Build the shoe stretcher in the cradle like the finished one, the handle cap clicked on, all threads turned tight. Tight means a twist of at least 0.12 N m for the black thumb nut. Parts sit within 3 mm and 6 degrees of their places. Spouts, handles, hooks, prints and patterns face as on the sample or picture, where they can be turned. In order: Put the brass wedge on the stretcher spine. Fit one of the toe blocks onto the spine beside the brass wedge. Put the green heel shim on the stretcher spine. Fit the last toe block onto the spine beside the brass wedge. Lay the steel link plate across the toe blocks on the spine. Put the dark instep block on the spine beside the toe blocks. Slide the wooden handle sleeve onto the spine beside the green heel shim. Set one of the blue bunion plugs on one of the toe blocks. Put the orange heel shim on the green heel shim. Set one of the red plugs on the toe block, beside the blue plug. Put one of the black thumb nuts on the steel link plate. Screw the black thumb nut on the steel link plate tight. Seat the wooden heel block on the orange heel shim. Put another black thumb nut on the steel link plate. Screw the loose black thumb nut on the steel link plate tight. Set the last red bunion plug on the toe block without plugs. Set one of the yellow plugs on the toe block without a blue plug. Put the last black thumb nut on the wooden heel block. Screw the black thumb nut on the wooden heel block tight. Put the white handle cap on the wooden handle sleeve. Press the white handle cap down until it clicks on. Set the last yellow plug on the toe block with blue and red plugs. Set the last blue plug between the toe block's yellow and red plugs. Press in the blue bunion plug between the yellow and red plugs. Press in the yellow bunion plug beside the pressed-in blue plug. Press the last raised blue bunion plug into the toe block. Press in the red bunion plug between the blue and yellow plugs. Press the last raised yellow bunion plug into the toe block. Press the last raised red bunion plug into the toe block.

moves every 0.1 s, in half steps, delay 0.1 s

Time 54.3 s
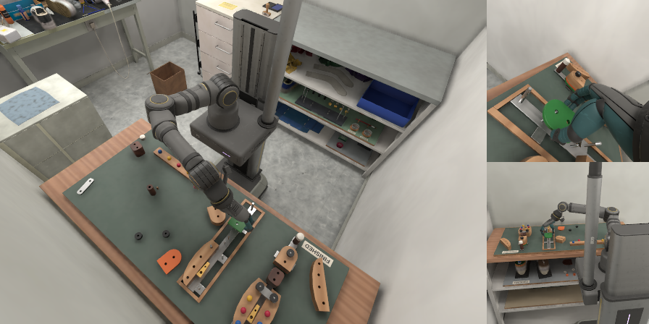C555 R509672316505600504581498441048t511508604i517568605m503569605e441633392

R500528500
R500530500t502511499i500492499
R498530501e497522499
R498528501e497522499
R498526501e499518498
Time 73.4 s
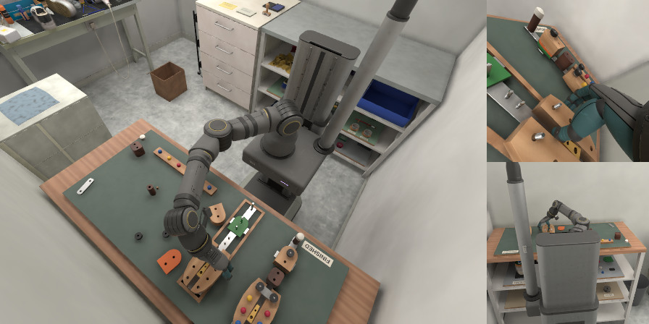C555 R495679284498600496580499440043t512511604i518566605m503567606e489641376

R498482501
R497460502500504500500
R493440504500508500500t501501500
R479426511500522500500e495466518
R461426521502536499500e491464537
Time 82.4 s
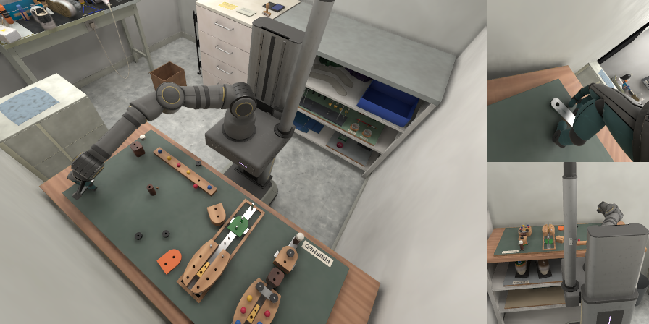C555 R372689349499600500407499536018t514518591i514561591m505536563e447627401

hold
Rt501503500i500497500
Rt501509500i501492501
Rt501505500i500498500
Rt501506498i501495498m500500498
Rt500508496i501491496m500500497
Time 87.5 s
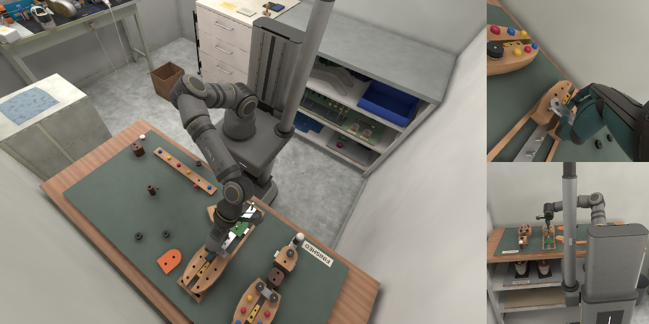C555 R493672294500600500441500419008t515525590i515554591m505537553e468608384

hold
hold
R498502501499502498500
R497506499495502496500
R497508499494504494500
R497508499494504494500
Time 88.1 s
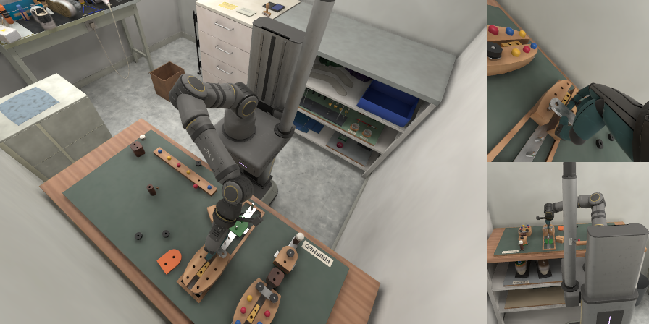C555 R493673294502600498440499420008t515525590i515554591m505537553e467608384

R497508499497502495500
R497510499
R498512501
R498512501
R500514500
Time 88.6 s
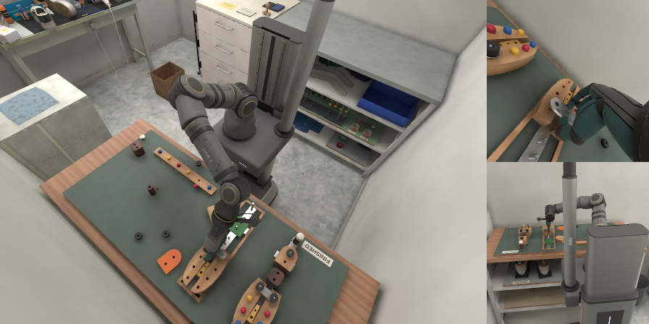C555 R492676294504600496440499420008t515525590i515554591m505537553e467608384

R500516500
R500516500
R498514501
R498508501
hold
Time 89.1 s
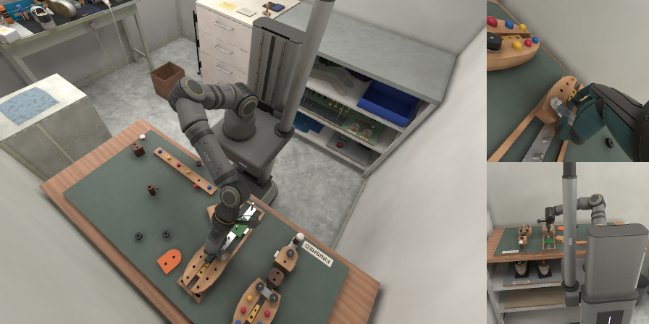C555 R493679294504600496440499420008t515525590i515554591m505537553e467610383

hold
Rt501508497i501492496
Rt500503499i500497499
Rt500499500i500501500
Rt500498500
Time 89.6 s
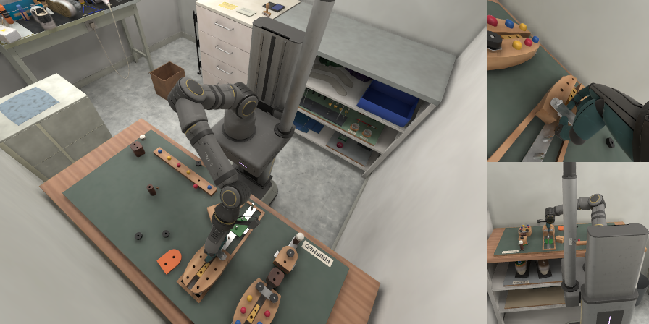C555 R493679294504600496440499420008t515525590i515555591m505537553e467610383

Rt500497500i500502500
Rt500497500i500503500
Rt500496500i500504500
Rm500499502
Rm500500505
Rt499498500i499501500m500500506
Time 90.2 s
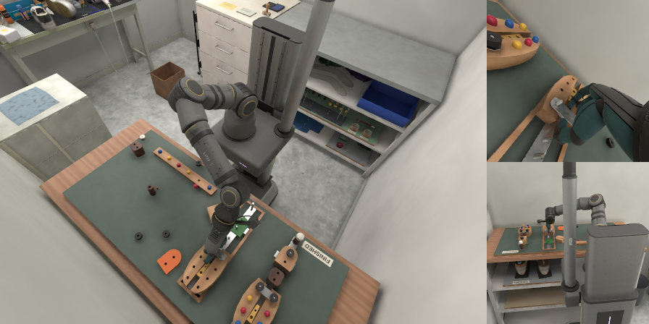C555 R493680294504600496440499420015t514520590i515559592m505537554e467610383

Rm500500505
Rm500500505
R498496501
R498486501
R498470501m500500501
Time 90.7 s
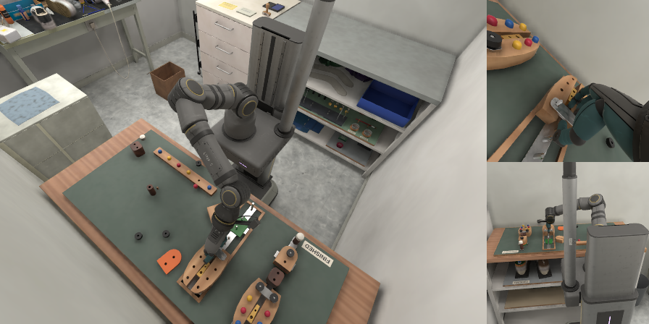C555 R492679294504600496440499420017t514519590i514560592m505537561e467610383

R500452500e500488512
R500440500e502486513
R498442501e502486513
R498454501
R498474501
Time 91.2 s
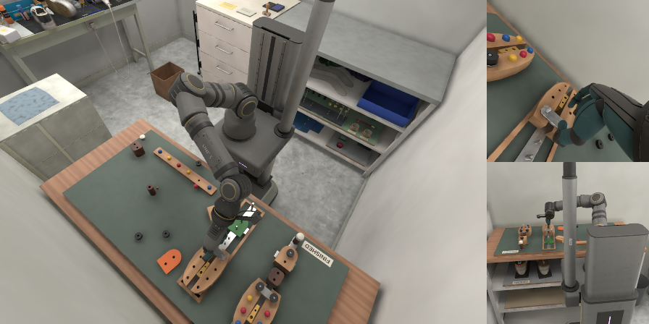C555 R493669294504600496440499420017t514519590i514560592m505537562e467607386

hold
R498496501
hold
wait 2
Rt501498503i500503504m500500504
Rt501491510i500512511m499502518
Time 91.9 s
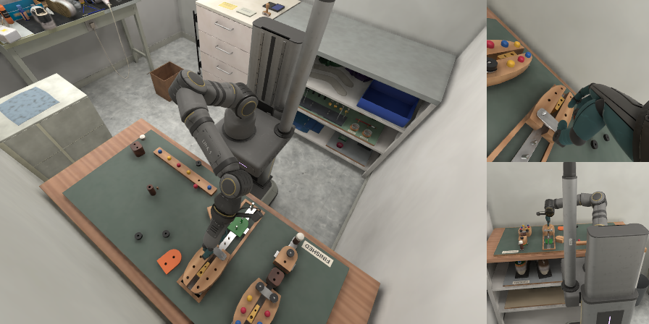C555 R493666294504600496440499420017t514519590i514560592m505537562e467606386

Rt502479514i501522513m498519536
Rt501476510i503524508m499546538
Rt499481504i502515502m499545525
Rt498490499i503507499m500535508
Rt498495499m500517500
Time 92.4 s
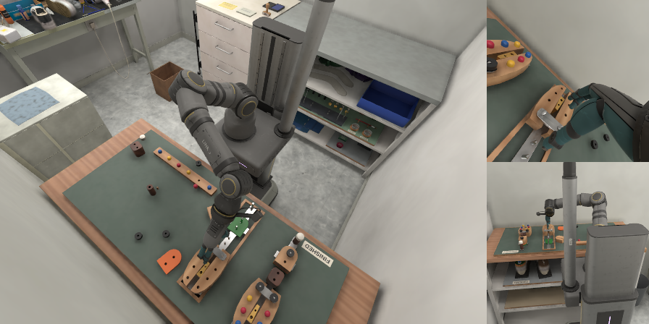C555 R493666294504600496440499420081t514492604i516588604m503582606e467606386

hold
hold
R496498505t499503501i500497501m500498500
R490498511t500509501i500492501m500492500
R476500525500502500500i500488501m500489500
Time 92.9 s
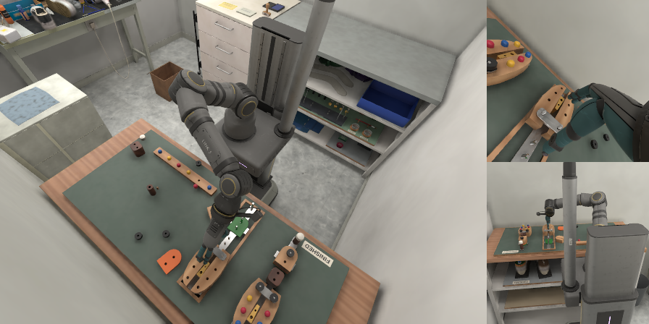C555 R492666295504600496440499420080t513493604i517585606m503586606e467605387

R459500543m500489500
R439500568500504500500t500504500i501495499m500496500e468480571
R424498585500504500500t500505500i501501499m500497500e464478591
R413498597501506502500t500503501e464480607
R409498602503506501500t500509500i500497500m500496499e473484613
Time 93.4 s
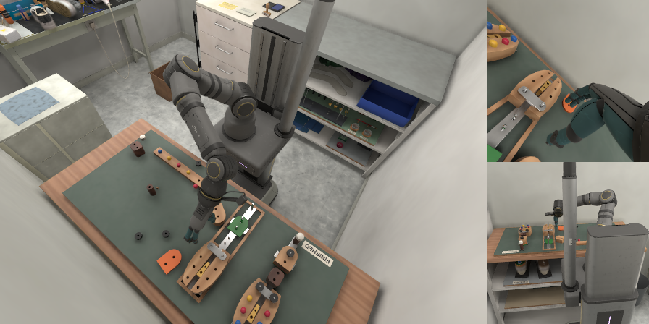C555 R481666307503600496438499422063t513501605i518576606m503577606e462602399

R407500603503506501500t500502500i499500500m500499500e478492617
R407500603503506501500t500509500i499495500m500498500e485500620
R407500603t500497499i500500499m500501500e490508621
R407500603503504501500e499516620
R407500603504506502500e505522618
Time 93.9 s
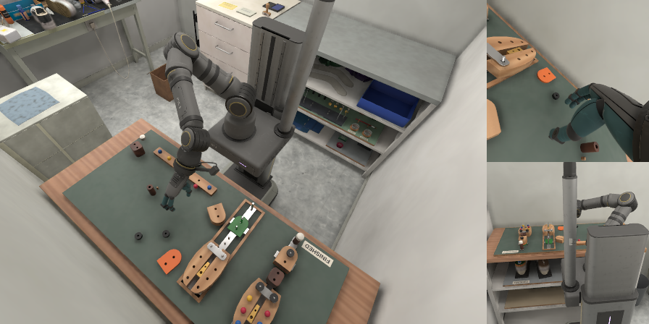C555 R460666331502600496435499424055t513507605i517573605m504575605e457600426

R407500603504506502500t500498500i500501500
R406500602503506501500
R405500603503506501500
R407504603503506501500
R407508603502506503500e531542585
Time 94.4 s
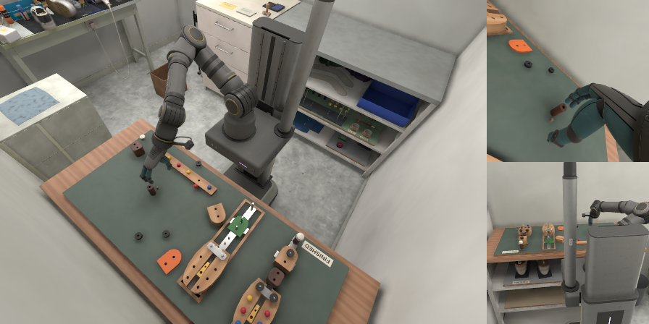C555 R439666354502600498432500427059t513503604i518575605m504575605e460607451

R409514602501506502500
R409518602503506501500
R410520599503506501500
R412520596e524538544
R425520582501504502500e517536534
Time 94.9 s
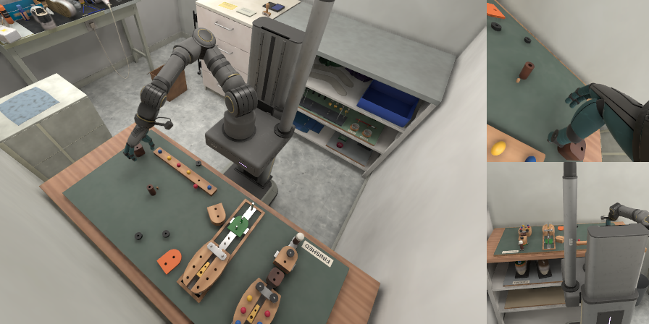C555 R418670377501600499429500430059t513503604i518575605m504575605e468616468

R440518565e513528523
R462512541503502501500e508514512
R479506523503502501500e503508505
hold
hold
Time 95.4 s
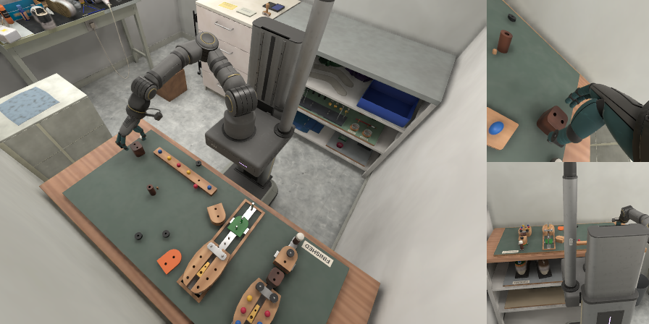C555 R408673389500600500427500431059t513503604i518575605m504575605e470622473

hold
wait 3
R499500496
hold
hold
hold
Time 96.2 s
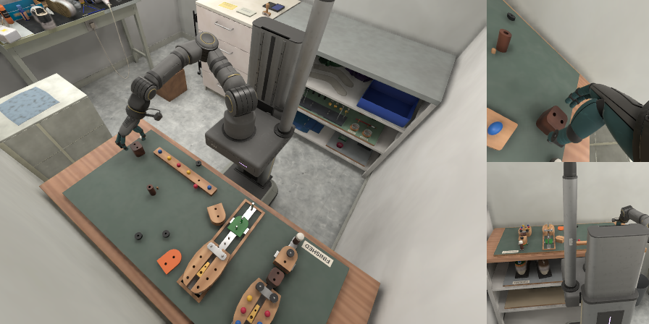C555 R408673389500600500427500431059t513503604i518575605m504575605e470622473

R501514497t500504500i500496500m500497500
R501528497t500506500i500494500m500495500
R501536497i500494500m500495500
R499532498t500505500i500494500m500495500
R499524498t500505500i500495500m500495500
R499514498t500505500i500495500m500495500
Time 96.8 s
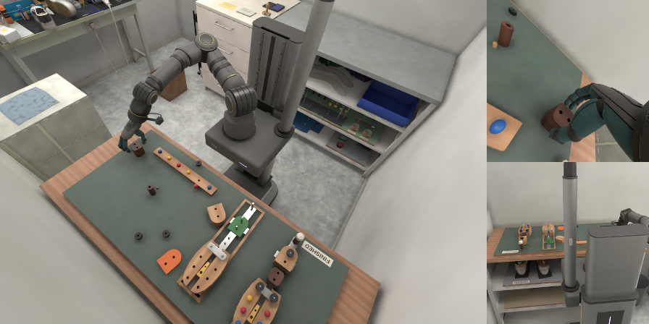C555 R408678389500600500427500431048t513509604i518568605m504570605e469622473

R499508498i500495500m500495500
Rt500504500i500495500m500495500
Rt500504500i500496500m500495500
Rt500504500i500501500m500495500
Rt500499500m500498500
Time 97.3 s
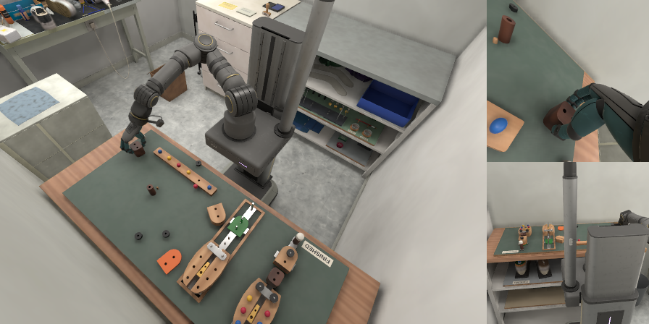C555 R408680389500600500427500431036t513514604i518562605m504563605e469623473

Rt500504500i500497500
Rt500508499i500494499m500498499
Rt500512498i500492499m500497499
R502496499i500494499
R502488496500498500500t501512498i500493499m500496499
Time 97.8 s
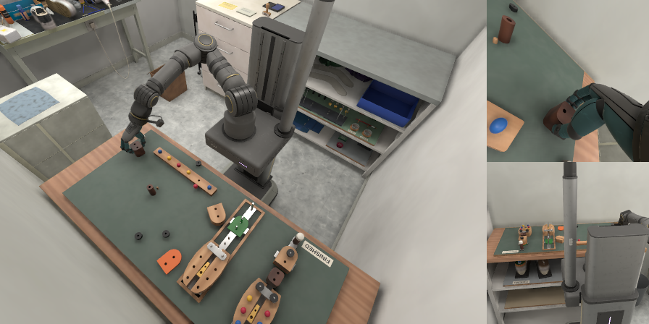C555 R408680389500600500427500431034t513515605i518561605m504562605e469623473

R511474488500492500500
R525460476500486500500i500492499m500495499e500498500
R547450455500474500500e496498498
R568450436500464500500e489498490
R585462418500452500500e476502482
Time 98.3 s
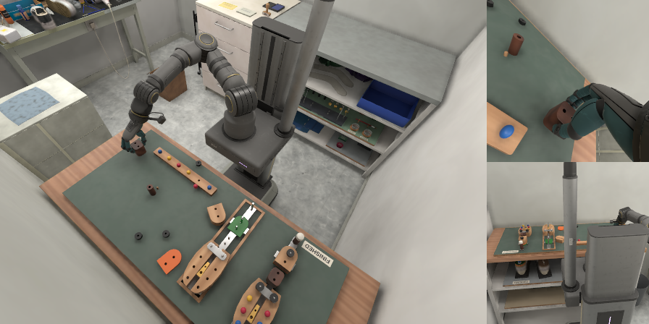C555 R412674385500600500433500426033t513516605i518561605m504562605e469622473

R598478408500446500500e465506472
R603490405500444500500e457508463
R604498403500444500500e451510453
R606500402499442498500e446510442
R604500403499442498500e443510430
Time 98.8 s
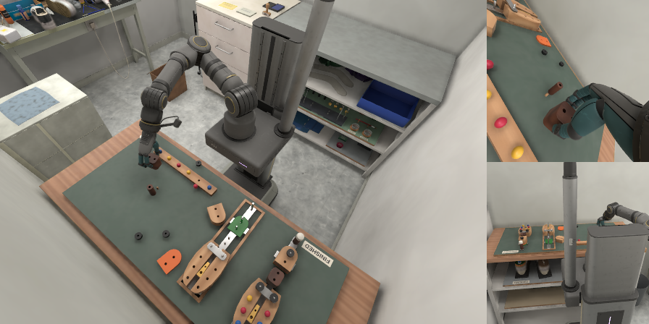C555 R434669365499600500468500405033t513516605i518561605m504561605e461623466

R604500403499442498500e442508418
R604500403500444500500e444506407
R604500403500444500500e448508395
R604500403499444498500e455512386
R604498403499444498500e464512375
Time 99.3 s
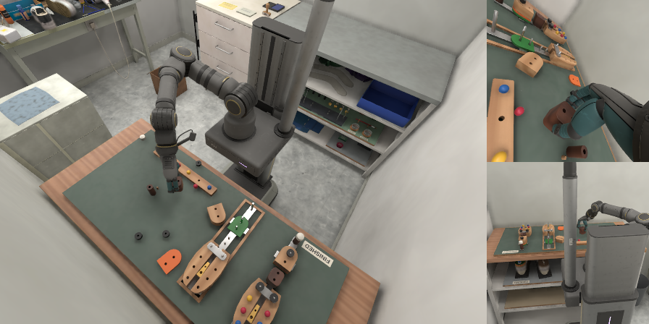C555 R458669343499600500513501401033t513516605i518561605m504561605e449624447

R604500403499444498500e474516369
R604500403500442500500e486518361
R604500403500442500500e500522357
R604502406500444500500e514524357
R599506410497448499500e529524362
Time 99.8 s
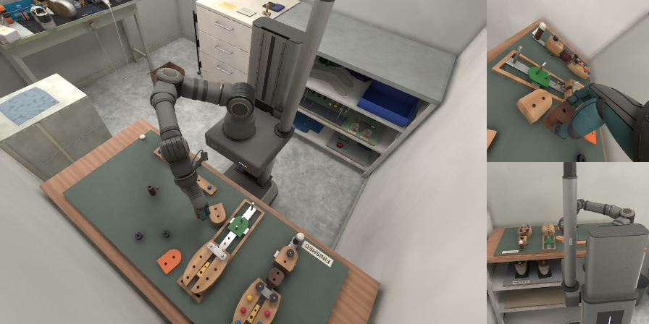C555 R481669321500600501555501416033t513516605i518561605m504561605e443628416

R587508422497454499500e535526382
R569508438497462499500
R546508461500476500500
R524504478500488500500
hold
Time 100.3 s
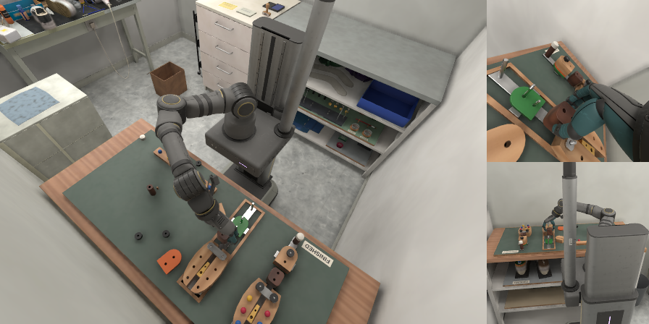C555 R499671305500600500579500439033t513516605i518561605m504561605e450632391

R502498499497498499500
hold
hold
hold
hold
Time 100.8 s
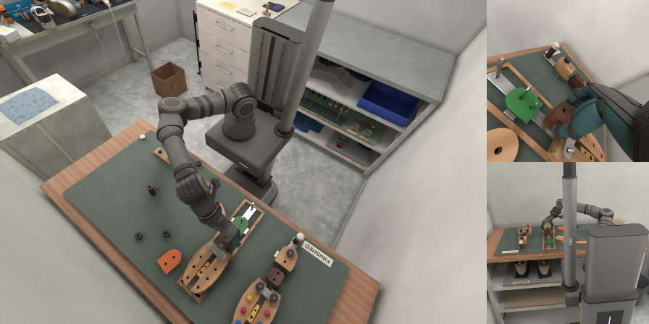C555 R501671303500600499581500441033t513516605i518561605m504561605e451633390

hold
R499498503
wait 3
R498502501502500499500
R497504499
R497506499503498498500
R497506499
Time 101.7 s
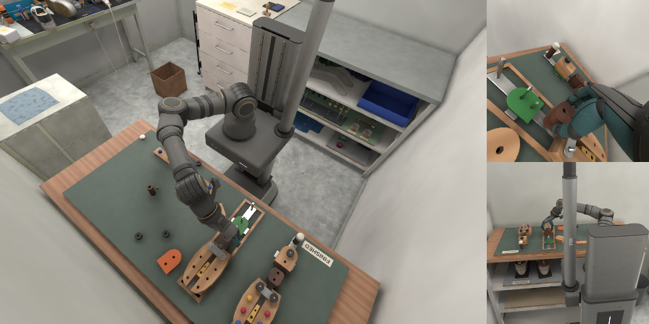C555 R500671304500600500581500441033t513516605i518561605m504561605e451633390

R498506501
R498508501
R498510501
R498514501
R498518501
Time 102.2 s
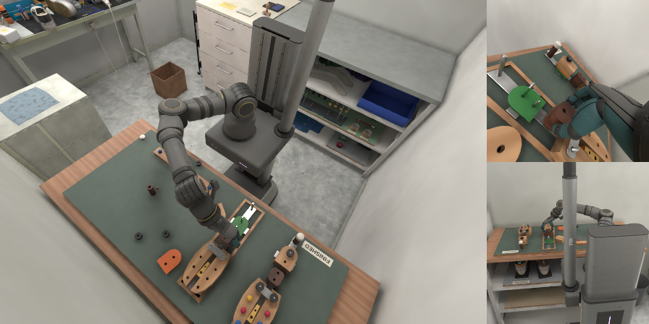C555 R500673304501600501581500442033t513516605i518561606m504561605e451634389

R498522501
R498520501
R500518500
hold
hold
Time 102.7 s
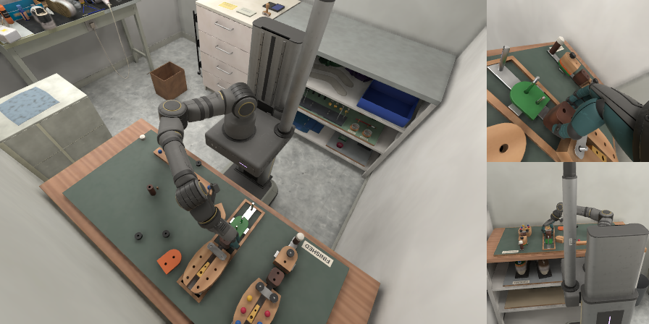C555 R500678304501600501581500442033t513516605i518561606m504561605e451636390

R498500501
hold
hold
Rt501506499i499496499m500498499
Rt500499500i500499500m500499500
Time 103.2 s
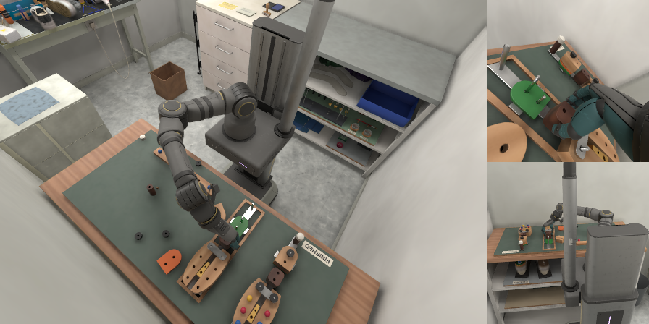C555 R500678304501600501581500442033t513516605i518561606m504561605e451636390

Ri500501500m500501500
Rt500499500i500502500m500502500
Rt500498500i500502500m500503500
Rt500497500i500503500m500503500
Rt500494500i500506500m500506500
Rt500496500
Rt500498500
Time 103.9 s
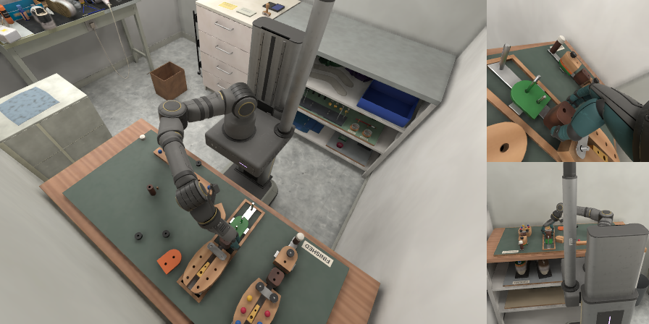C555 R500678304501600501581500442042t513511605i518566606m503566605e451636390

hold
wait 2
R500494500
R500486500
R498470501
R495454503e501488502
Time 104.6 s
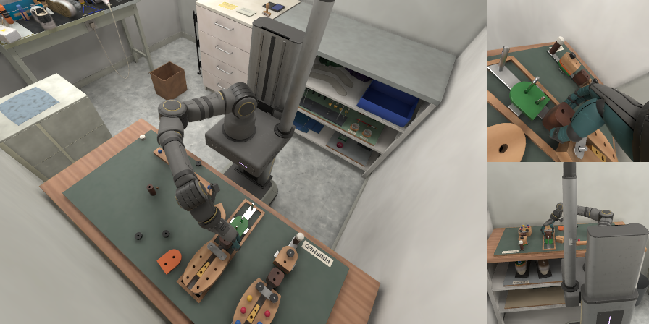C555 R500677304501600501581500442048t513509605i518569606m503569605e451635390

R485450510
R466460522
R440474537
R412488552
R393496563e466514577
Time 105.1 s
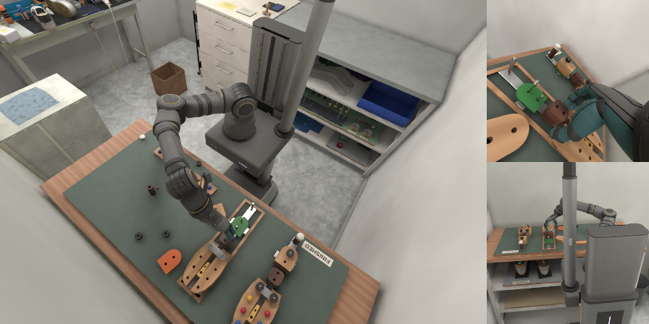C555 R493668308501600501581500442048t513509605i518569606m503570605e449633393

R381500570e469522580
R376500574500500500500e474522581
R374498575e481516577
R374500575e487514575
R374500575e492510565
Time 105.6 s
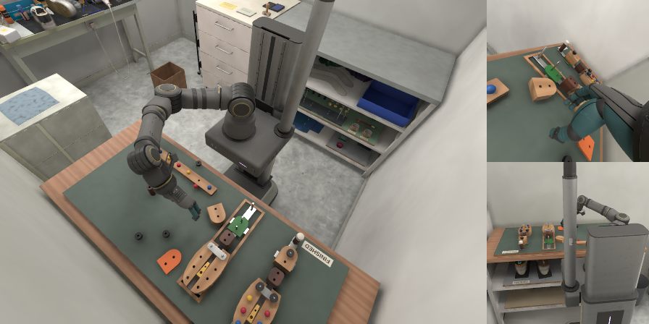C555 R466668324501600500581499442048t513509605i518569606m503570605e443637412

R376502574501500502500e496512555
R378506572e498512544
R388512566e500512536
R405516555e501510528
R431518540
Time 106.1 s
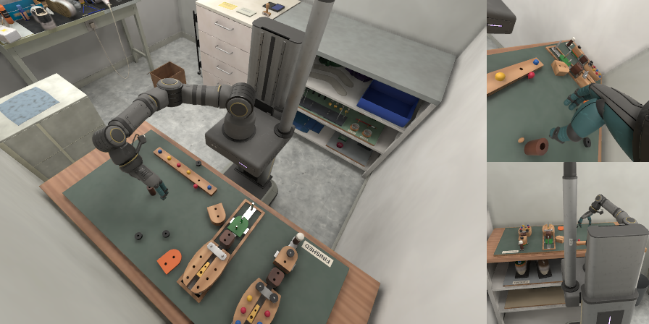C555 R439670340501600500581499442048t513509605i518569606m503570605e441640424

R459514525501500502500
R479508511
hold
hold
hold
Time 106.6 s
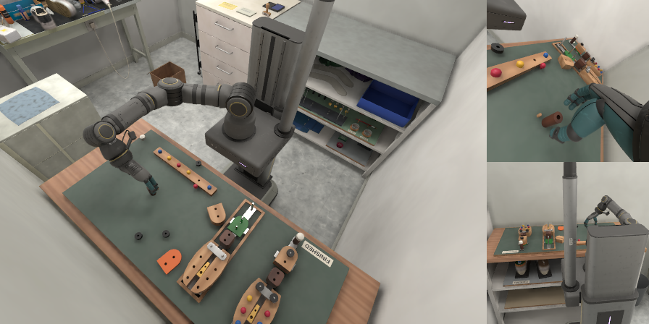C555 R431672345500600500581500442048t513509605i518569606m503570605e441641426

hold
hold
hold
R502498499
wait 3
R500510500t500504500i500497500m500497500
R500520500t500509500i500492500m500491500
R499526498t500513500i500488500m500488500
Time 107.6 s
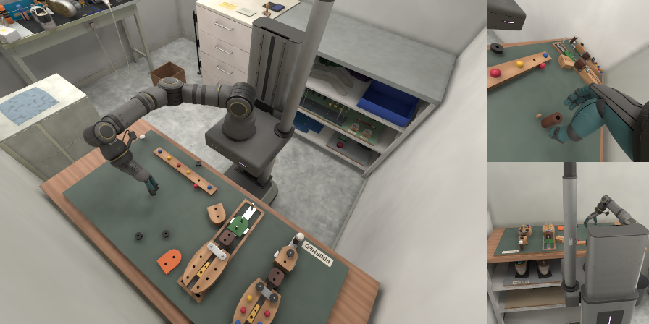C555 R432673344500600500581500441045t513511605i518568606m503568605e441641426

R499524498t500512500i500488500m500488500
R499522498t500511500i500491500m500489500
R500520500t500504500i500494500m500495500
R500518500t500504500i500496500m500496500
R500514500t500502499i500497499m500499499
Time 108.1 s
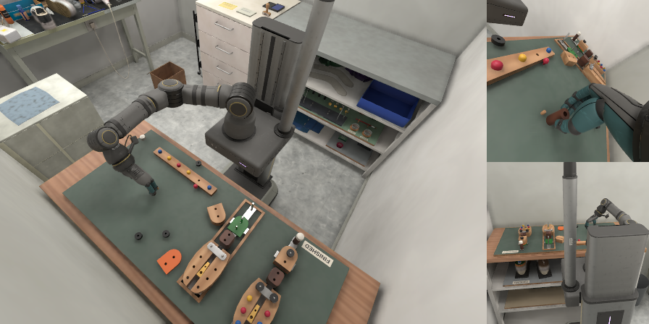C555 R432678344500600500581500442017t513524605i518554606m503553606e441643427

R500510500t500508498i500494498m500498499
R500506500t501512496i499492497m500497498
Rt501512496
R499504498t502512496i499492497m500497499
hold
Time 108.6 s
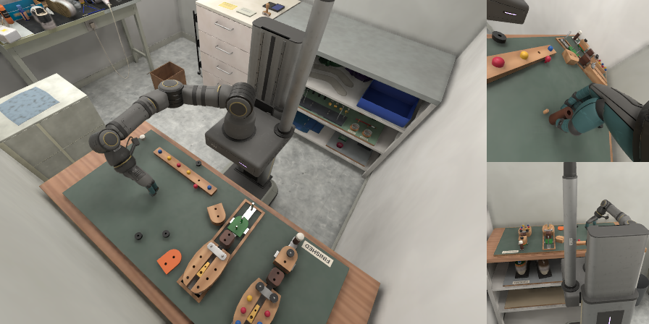C555 R432680344500600500581500441013t512526604i518553605m503551604e441644427

hold
hold
R500498500
R504492499
R517474496
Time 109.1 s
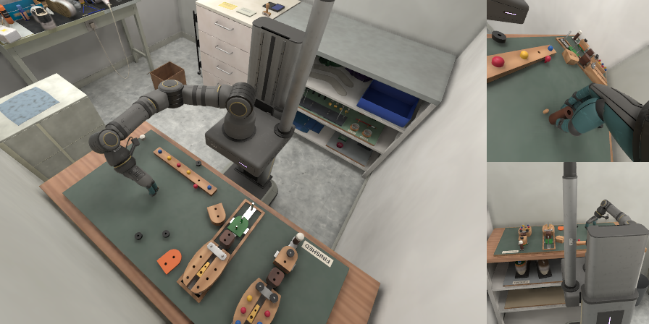C555 R432680344500600500581500442013t513526604i518553605m503551604e441644427

R536454493t501507498i500494498m500499499e501488504
R567434490e502482511
R596426486
R621430481m500499500
R634444479499500498500t501509498i499493498
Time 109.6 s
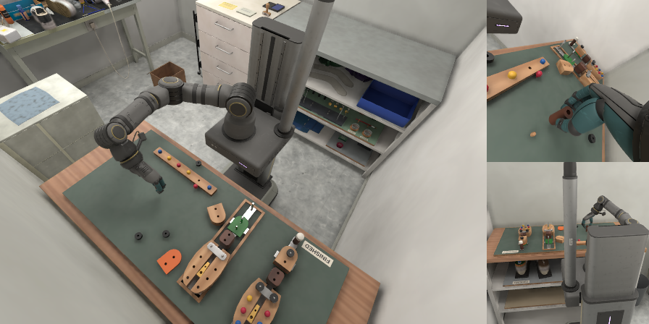C555 R442669343499600500581501441014t513526604i518553605m503551604e442640428

R642466479t501510497i499492498m500498500e501480494
R644482480t501512497i499491498e500486486
R643494478e501482476
R643498478i500490497m501497499e502480463
R643500478
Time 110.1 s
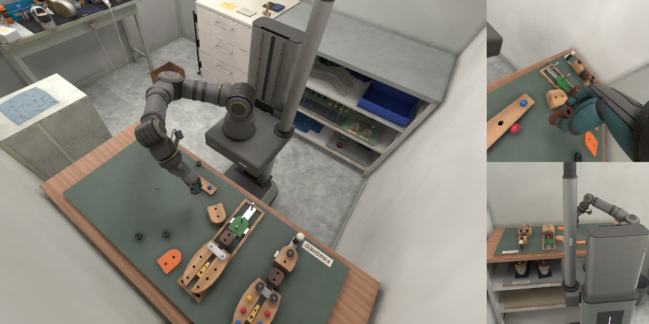C555 R474661338499600500581501441013t513527604i517554606m503551605e442634426

R643502478
R643502478
R636504478e520462428
R619502482e522466431
R596502486e521474441
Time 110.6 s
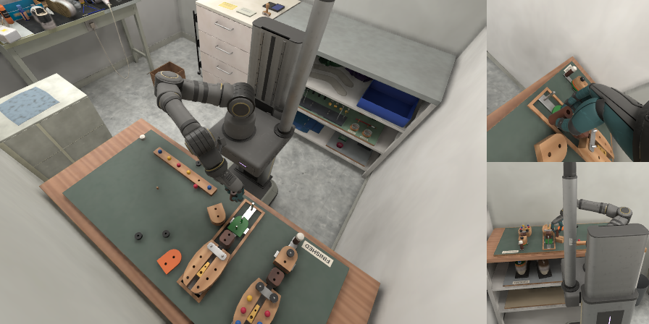C555 R506662333499600500581501441013t513527604i518553605m504551605e445625413

R563500490
R534502494t501510497i499491497
R515500497t501508498i499493498m500498499
hold
hold
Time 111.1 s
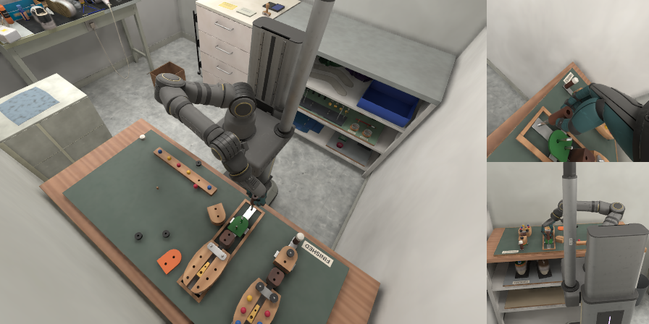C555 R520662331500600500581500441013t513526604i518553605m504551605e448621405

R497500499
hold
hold
R497502499503500498500
R496504501505500497500
R494506499507500496500
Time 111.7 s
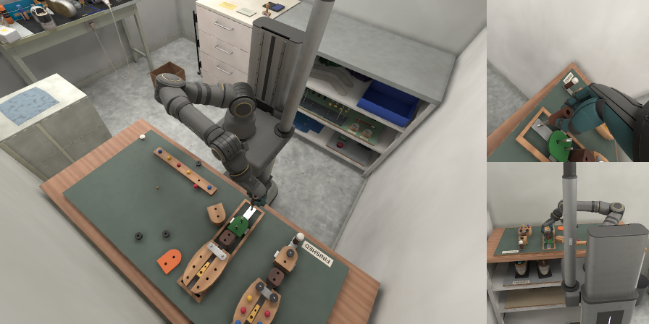C555 R520662331500600500581500441013t513526604i518553605m504551605e448621404

R494506499505500497500
R496508498
R498510501
R500512500
R498514501
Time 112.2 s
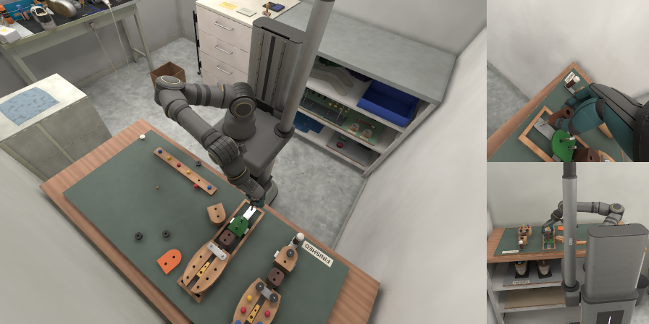C555 R519664331502600504581500441013t513526604i518553605m504551605e447623404

R498518501
R498522501
R500526500
R500528500
R498530501
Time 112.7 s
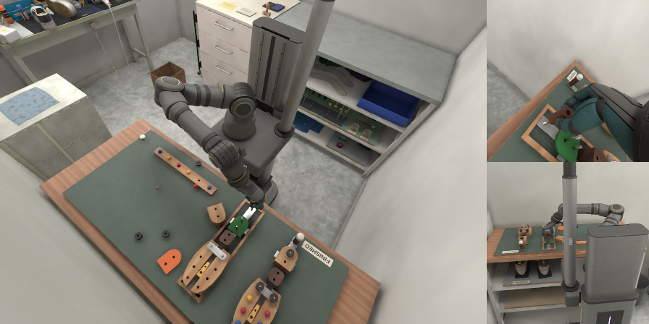C555 R520669331502600504581500441013t513526604i518553605m504551605e447624404

R498530501
R498528501
R498526501
R497522499e498514497
R497518499
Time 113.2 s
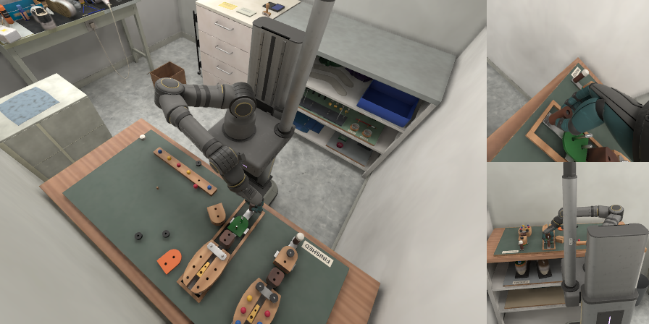C555 R520676331503600504581500441013t513526604i518553605m504551605e447625404

hold
hold
Rt500509497i500491497
R500502500t500511496
Rt501512496i500490497m500497499
Rt500509497i499493498m500498499
